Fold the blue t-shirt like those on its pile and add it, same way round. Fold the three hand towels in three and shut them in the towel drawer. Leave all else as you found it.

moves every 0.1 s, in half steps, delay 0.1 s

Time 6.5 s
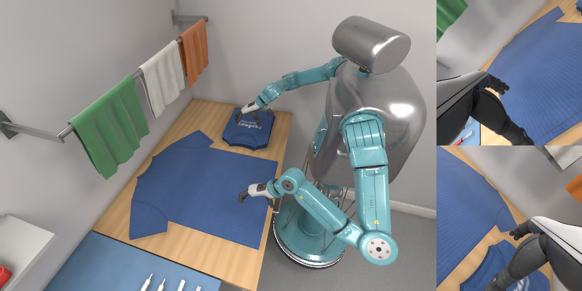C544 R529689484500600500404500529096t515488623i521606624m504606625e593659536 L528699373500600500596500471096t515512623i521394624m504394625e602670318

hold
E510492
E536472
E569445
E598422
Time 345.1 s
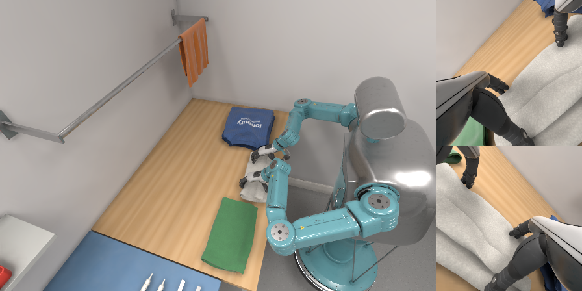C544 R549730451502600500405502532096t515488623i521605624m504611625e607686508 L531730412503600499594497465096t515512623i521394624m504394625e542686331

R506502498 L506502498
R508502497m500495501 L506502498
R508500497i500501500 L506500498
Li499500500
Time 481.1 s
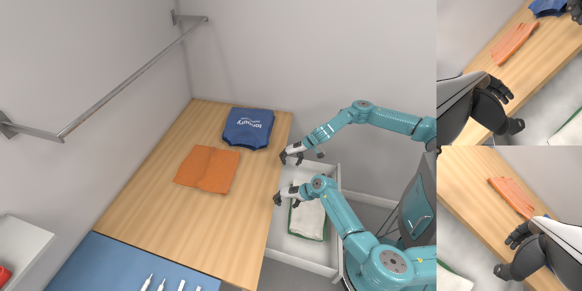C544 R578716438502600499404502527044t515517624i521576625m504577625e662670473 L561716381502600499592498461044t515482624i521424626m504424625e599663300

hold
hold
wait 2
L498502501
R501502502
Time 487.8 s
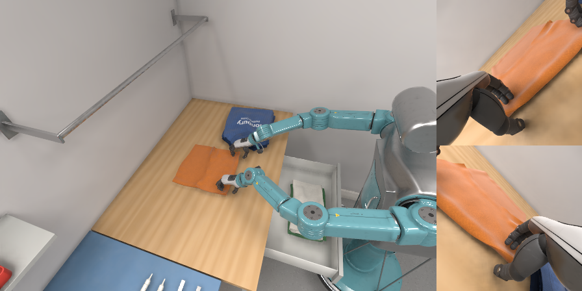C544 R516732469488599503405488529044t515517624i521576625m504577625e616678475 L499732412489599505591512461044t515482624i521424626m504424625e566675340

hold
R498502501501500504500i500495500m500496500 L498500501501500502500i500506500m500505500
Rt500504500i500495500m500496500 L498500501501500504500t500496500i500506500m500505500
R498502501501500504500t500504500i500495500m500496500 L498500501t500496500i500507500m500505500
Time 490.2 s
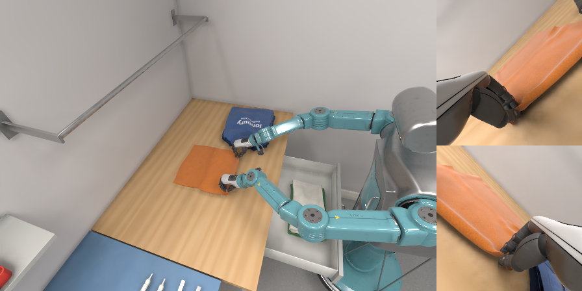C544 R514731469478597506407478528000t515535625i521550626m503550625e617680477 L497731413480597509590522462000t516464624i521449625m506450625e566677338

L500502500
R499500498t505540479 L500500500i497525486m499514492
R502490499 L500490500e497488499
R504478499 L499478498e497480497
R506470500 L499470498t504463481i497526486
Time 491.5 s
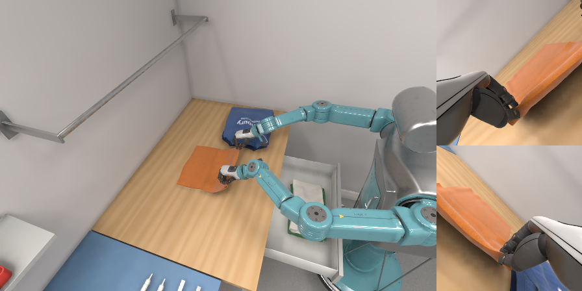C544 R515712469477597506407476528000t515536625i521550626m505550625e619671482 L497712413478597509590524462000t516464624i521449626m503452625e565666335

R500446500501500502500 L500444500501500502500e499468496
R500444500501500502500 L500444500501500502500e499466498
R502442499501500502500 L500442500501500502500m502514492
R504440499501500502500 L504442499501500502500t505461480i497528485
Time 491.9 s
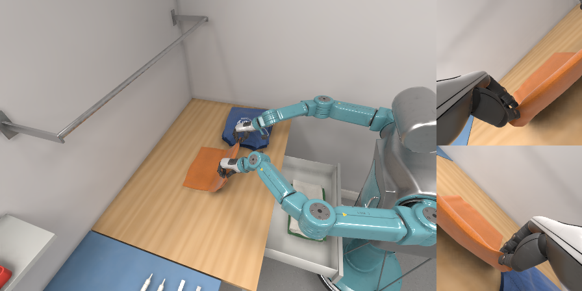C544 R515700469476597507407475528000t515536625i521550626m505550625e619665483 L497700413477597510589526462000t516464624i521449626m503452625e565660334

R506440498501500502500 L508440497501500502500
R509440497501500504500 L511440496501500502500
R515440495 L513440495501500504500
R517438494501500502500 L517440494
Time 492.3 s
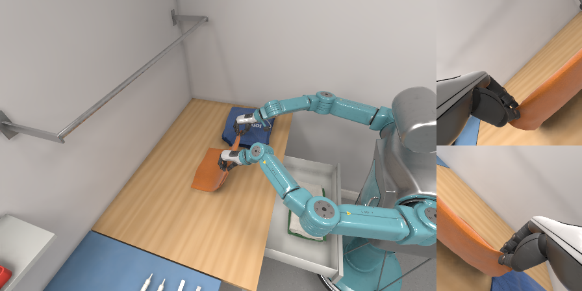C544 R516689468474596508408473528000t515536625i521550626m505550625e619661484 L498689412475596511589527463000t516465624i521449626m504452626e565656333

R521440494501500502500e510466509 L521440493501500502500e505466485
R523442494501500502500 L523440492501500502500e506462487
R523442492501500502500 L523442492501500502500
R523444492501500502500 L523446492501500502500
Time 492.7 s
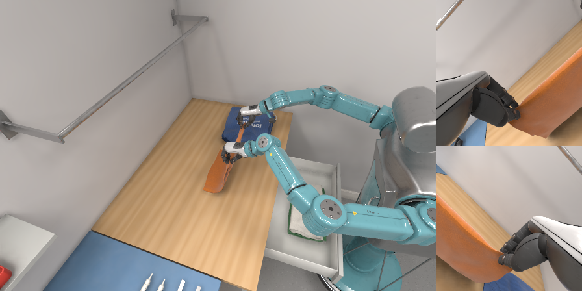C544 R521674467472596508408471527000t515536625i521550626m505550625e622652487 L503674411473596512588530463000t516465624i521449626m504452626e566647329

R523448492501500502500 L523446492501500502500
R523448492501500502500 L523448492501500502500
R523450492501500502500 L523450492501500502500
R523452492 L523454492
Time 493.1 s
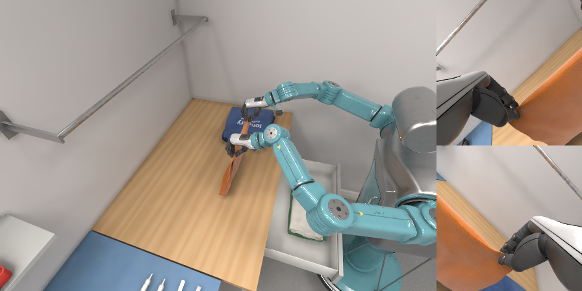C544 R526663465470595509409469527000t515536625i521550626m505550625e624648488 L508663409471595512588531463000t516465624i521449626m504452626e568642327

R524456491501500502500 L524456491501500502500
R523458492 L524458491
R523460492e511474502 L524460491e507474489
R523462492501500502500 L523464492
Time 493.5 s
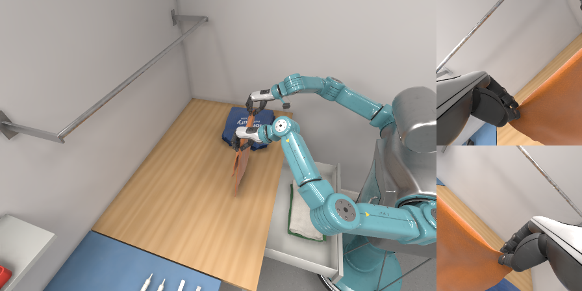C544 R531653463469595509409468527000t515536625i521550626m505550625e626643488 L513653407470595513587532463000t516465624i521449626m504452626e569638324

R524466491 L523466492501500502500
R523470492 L521468493
R519472493 L519472493
R519474493501500502500 L519474493
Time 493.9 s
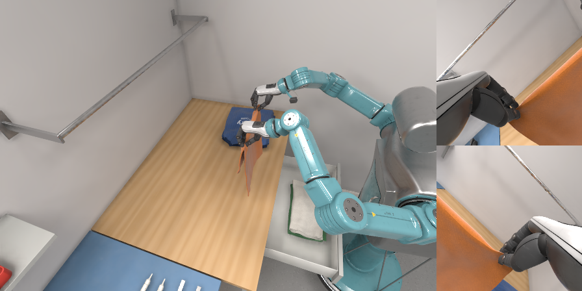C544 R536646461468594510410467527000t515536625i521550626m505550625e628639489 L518646405469594513587534464000t516465624i521449626m504452626e571634323

R518478496 L517478494
R510486498 L509488497
L502496499501500502500
hold
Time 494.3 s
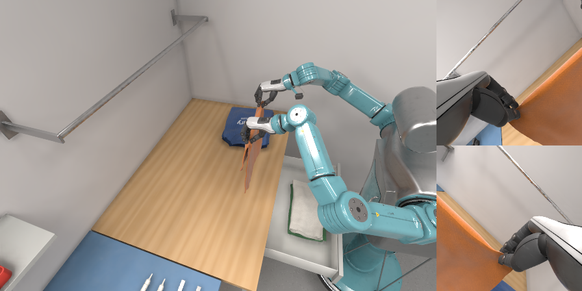C544 R539642460467594510410466527000t515536625i521550626m505550625e629638489 L521642404469594513587534464000t516465624i521449626m504452626e571633322

L500500500
hold
hold
hold
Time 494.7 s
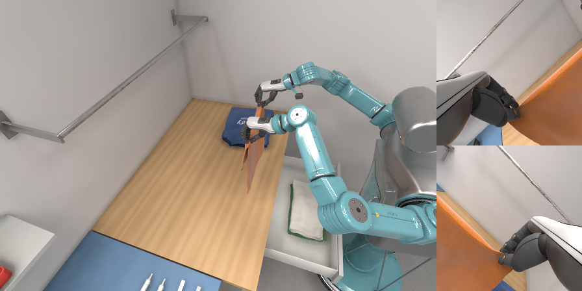C544 R539642460467594510410466527000t515536625i521550626m505550625e629638489 L520642404468594514587534464000t516465624i521449626m504452626e571633322

hold
hold
hold
hold
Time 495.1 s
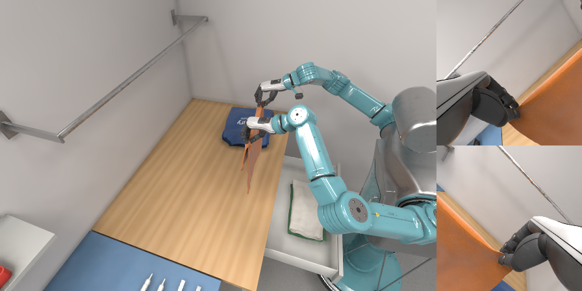C544 R539642460467594510410466527000t515536625i521550626m505550625e629638489 L520642404468594514587534464000t516465624i521449626m504452626e571633322

hold
hold
hold
hold
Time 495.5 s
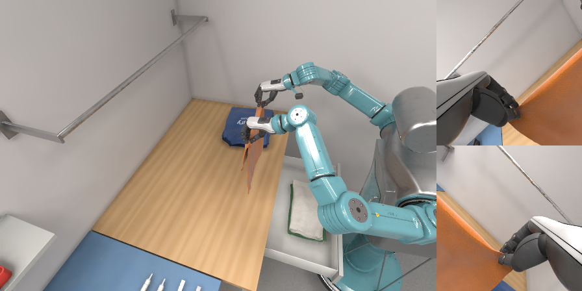C544 R539642460467594510410466527000t515536625i521550626m505550625e629638489 L520642404468594514587534464000t516465624i521449626m504452626e571633322

hold
R500500500
hold
hold
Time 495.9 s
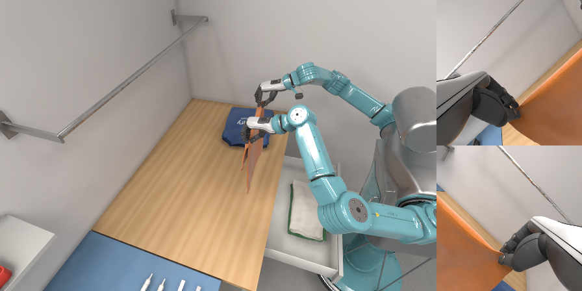C544 R539642460467594510410466527000t515536625i521550626m505550625e629638489 L520642404468594514587534464000t516465624i521449626m504452626e571633322

hold
hold
hold
hold
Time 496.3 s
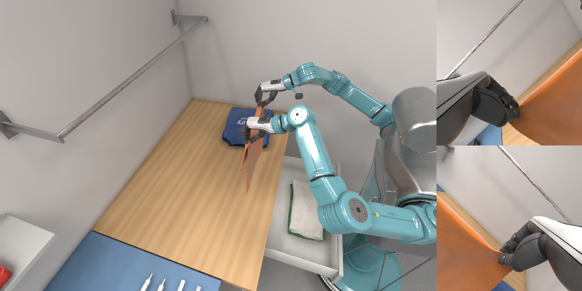C544 R539642460467594510410466527000t515536625i521550626m505550625e629638489 L520642404468594514587534464000t516465624i521449626m504452626e571633322

hold
hold
hold
B498500500
B490502500
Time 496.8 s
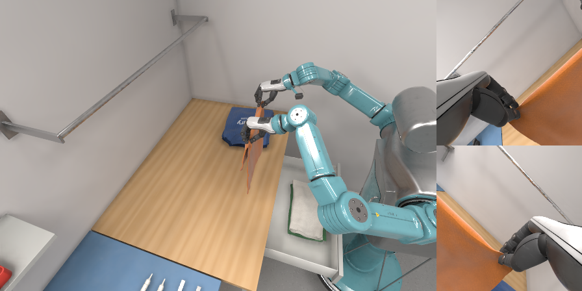C544 R539642460467594510410466527000t515536625i521550626m505550625e629638489 L521642404469594514587534464000t516465624i521449626m504452626e572633322

B476505500
B462508501
B452510501
B447511501
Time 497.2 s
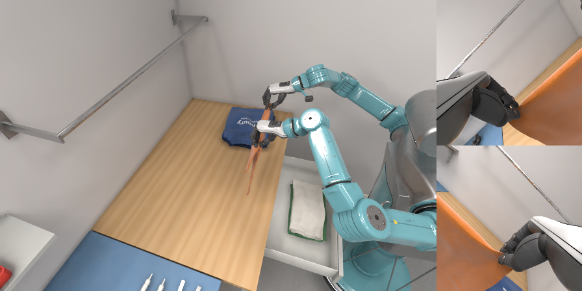C544 R552642452467594510410466527000t515536625i521550626m505550625e642638481 L534642396469594514587534464000t516465624i521449626m504452626e585633314

B447511501
B452509501
B462507501
B476505501
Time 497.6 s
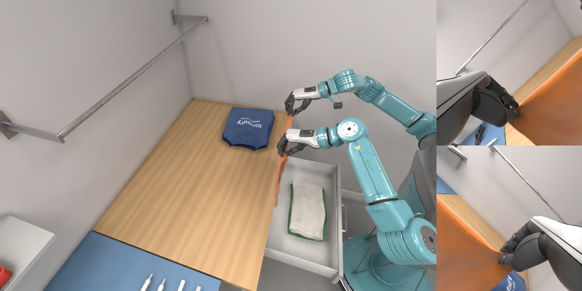C544 R571642440467594510410466526000t515536625i521550626m505550625e661638469 L553642384468594514587535464000t516465624i521449626m504452626e604633302

B491502500
hold
hold
hold
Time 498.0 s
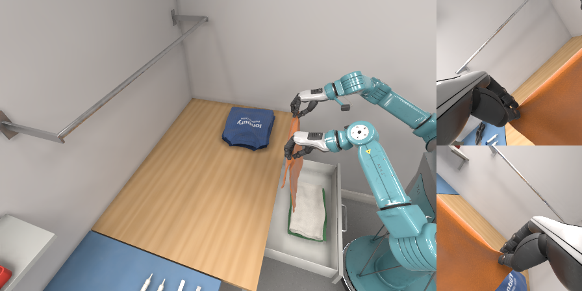C544 R572642439467594510410466526000t515536625i521550626m505550625e662638468 L554642383469594513587534464000t516465624i521449626m504452626e605633301

hold
hold
hold
hold
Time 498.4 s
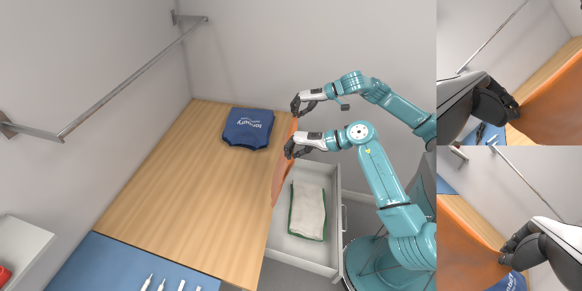C544 R572642439467594510410466526000t515536625i521550626m505550625e662638468 L554642383468594513587534464000t516465624i521449626m504452626e605633301

hold
hold
hold
hold
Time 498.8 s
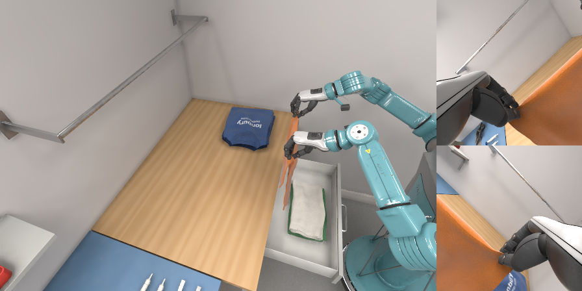C544 R572642439467594510410466526000t515536625i521550626m505550625e662638468 L554642383468594513587534464000t516465624i521449626m504452626e606633301

hold
hold
hold
hold
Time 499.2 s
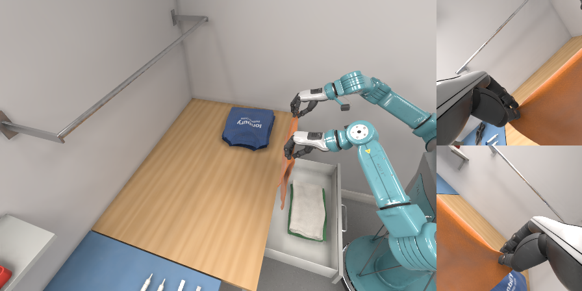C544 R572642439467594510410466526000t515536625i521550626m505550625e662638468 L554642383468594513587534464000t516465624i521449626m504452626e606633301

hold
hold
hold
hold
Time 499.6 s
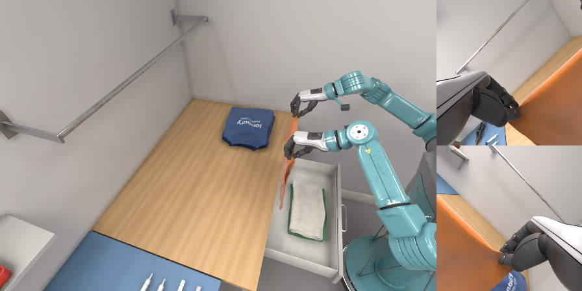C544 R572642439467594510410466526000t515536625i521550626m505550625e662638468 L554642383468594513587534464000t516465624i521449626m504452626e606633301

hold
hold
hold
hold
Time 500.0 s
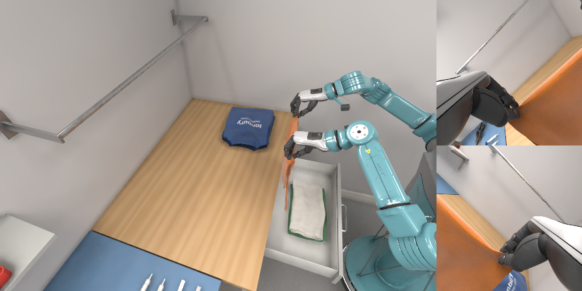C544 R572642439467594510410466526000t515536625i521550626m505550625e662638468 L554642383468594513587534464000t516465624i521449626m504452626e606633301

hold
hold
hold
hold
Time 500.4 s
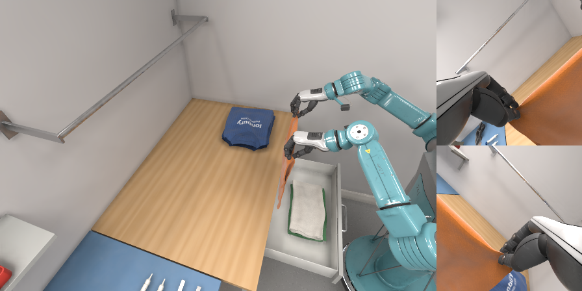C544 R572642439467594510410466526000t515536625i521550626m505550625e662638468 L554642383468594513587534464000t516465624i521449626m504452626e606633301

hold
hold
hold
hold
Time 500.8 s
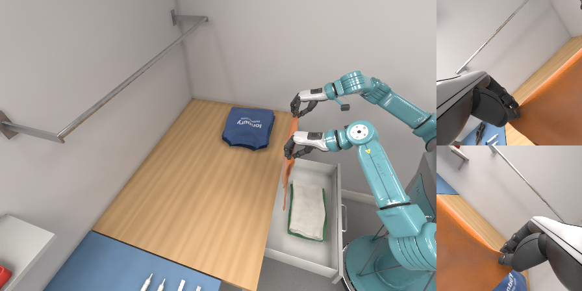C544 R572642439467594510410466526000t515536625i521550626m505550625e662638468 L554642383468594513587534464000t516465624i521449626m504452626e606633301

hold
hold
hold
hold
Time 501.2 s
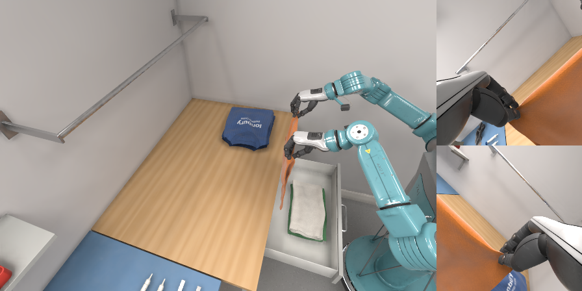C544 R572642439467594510410466526000t515536625i521550626m505550625e662638468 L554642383468594513587534464000t516465624i521449626m504452626e606633301

hold
R502508499 L502508499
R504516499 L504516499
R502520499 L504520499
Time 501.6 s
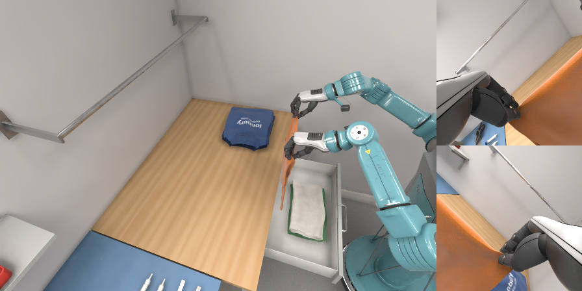C544 R573644439467594510410466526000t515536625i521550626m505550625e663639469 L555644383468594514587534464000t516465624i521449626m504452626e605634300

R502522499 L504520499
R504524499499500498500 L504522499499500498500
R506524498 L504526499
R506526500 L505526496
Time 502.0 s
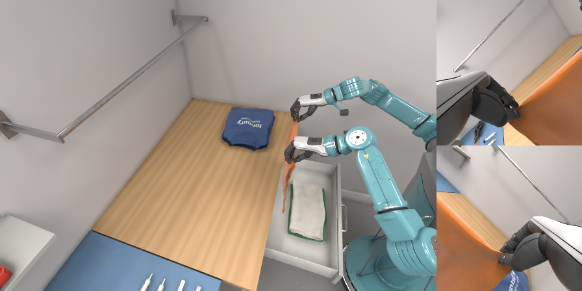C544 R574649438468594509410466526000t515536625i521550626m505550625e663642470 L556649382469594513587534464000t516465624i521449626m504452626e604636299

R504528501 L505526496
R504528499499498498500 L504528499
R504530499 L504532499499500498500
R506532498 L506532498
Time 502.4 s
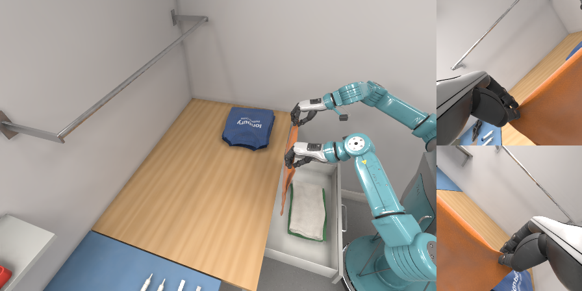C544 R575655438468594509409467526000t515536625i521550626m505550625e664645473 L557655382469594513587533464000t516465624i521449626m504452626e604639297

R506534498 L506534498
R506534498 L506534498e499510490
R504536499499500498500 L506536498497500499500
R504538499e505514509 L506536498
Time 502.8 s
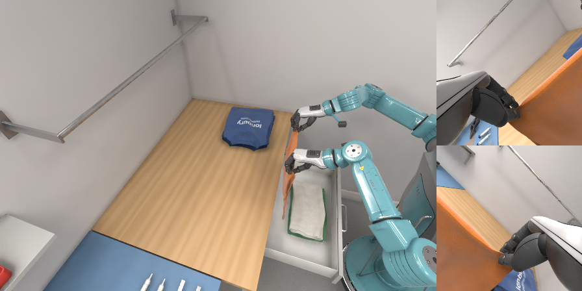C544 R576662438468594509409467526000t515536625i521550626m505550625e664648474 L558662381470594513587533464000t516465624i521449626m504452626e603641295

R504540499499500498500e505514509 L504540499499500498500
R506540498e505516509 L506540498
R508538497499500498500 L508540497499500498500
R511536496 L511536496499500496500
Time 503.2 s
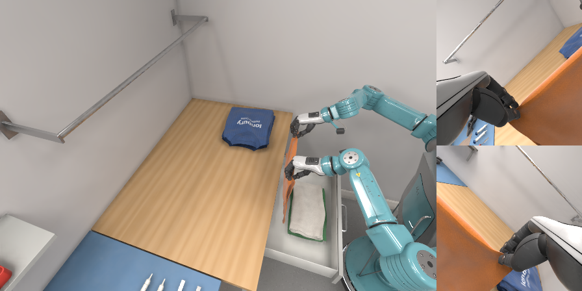C544 R577671437470595509409469526000t515536625i521550626m505550625e666652476 L559671381471595512588532464000t516465624i521449626m504452626e602646294

R517534494499500496500 L517534494
R525528491 L525528491499500496500
R532522489499500496500 L532522489
R538514489498500494500 L538514487499500496500
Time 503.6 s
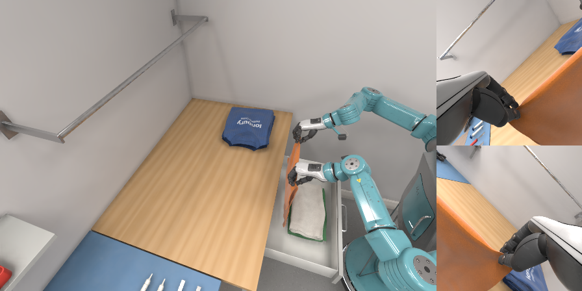C544 R581677436471595508408470526000t515536625i521550626m505550625e667655478 L563677379473596512588529463000t516465624i521449626m504452626e602648292

R541508485 L540510486498500494500e505494483
R541508485500500494500 L541508485498500494500e506488487
R540512486500500494500 L541510485496500495500e504496486
R538516487498500494500 L538514487496500495500e501504491
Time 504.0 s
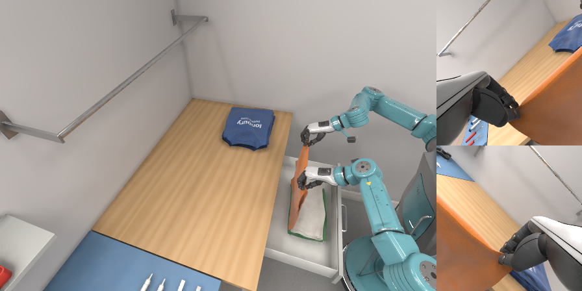C544 R591680432475597507407474526000t515536625i521550626m505550625e670656480 L573680376476597510589526463000t516465624i521449626m504452626e603648288

R536520487498500494500 L536520487498500494500e501506491
R536522487498500494500 L534522488498500494500e501506491
R534524488 L534524488e502502493
R532524489501500496500 L532526489499500496500e501506491
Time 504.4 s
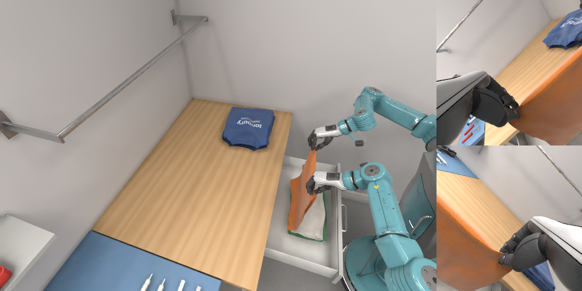C544 R599684430478597506406477527000t515536625i521550626m505550625e671657482 L581684373479597509590523463000t516465624i521449626m504452626e603649287

R530526489500500494500 L532526489498500494500
R530528489498500494500 L530528489496500495500
R530530489498500494500 L528528490496500495500
R528528490 L528528490
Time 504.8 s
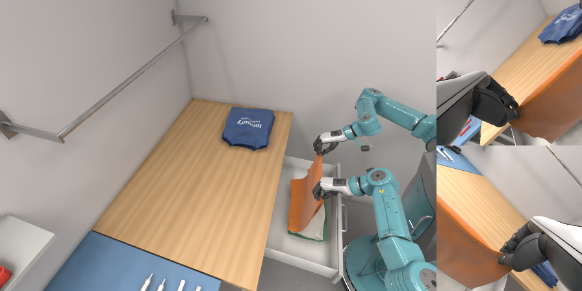C544 R605690427481598505406481527000t515536625i521550626m505550625e672659482 L587690371482598507591520462000t516465624i521449626m504452626e603650286

R526526491499500496500 L528528490499500496500
R526526491498500494500e503504503 L526526491498502494500
R526526491498500494500 L526526491498500494500
R526524491498500494500 L526526491498500494500
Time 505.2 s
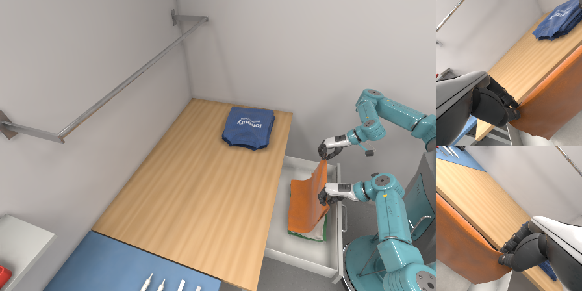C544 R611696425485599504405484527000t515536625i521550626m505550625e673661483 L594696368486599506591516462000t516465624i521449626m504452626e603654285

R525524491 L525524493
R525524491501500496500 L525522491499500496500
R523524492500500494500 L523522492498500494500e501502502
R523522492498500494500 L521524493496500495500
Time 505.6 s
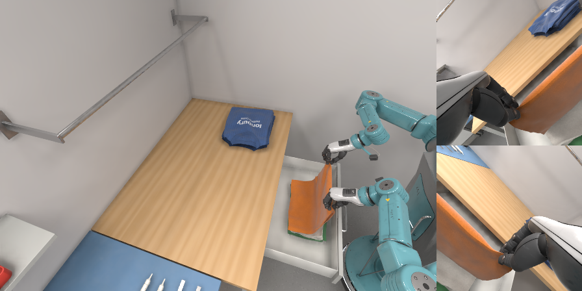C544 R616701423488599504405487527000t515536625i521550626m505550625e673663483 L599701367488599505591513462000t516465624i521449626m504452626e603656285

R521522493499500496500 L521522493497500497500
R519522493499500496500 L521522493499500496500
R517520494499500496500 L517520494499500496500
R517520494499500496500 L515520495499500496500
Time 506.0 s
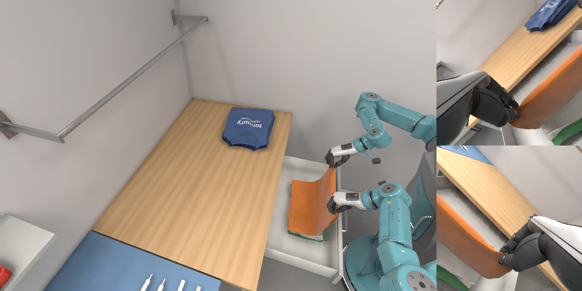C544 R621706421491600502404490527000t515536625i521550626m505550625e674666483 L603706365491600504592510462000t516465624i521449626m504452626e602658286

R515520495499500496500 L515520495499500496500
R513518495499500496500 L513520495499500496500
R511518496501500496500 L513518495499500496500
R511518496501500496500 L511516496499500496500
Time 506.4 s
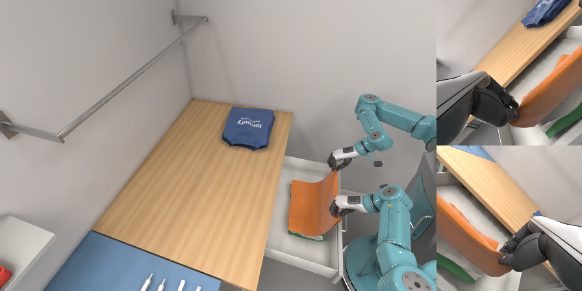C544 R624710420494600502404493527000t515536625i521550626m505550625e673668483 L607710364494600503592507462000t516465624i521449626m504452626e602660286

R509516497499500496500 L509514497499500496500
R506508498 L506508498
hold
hold
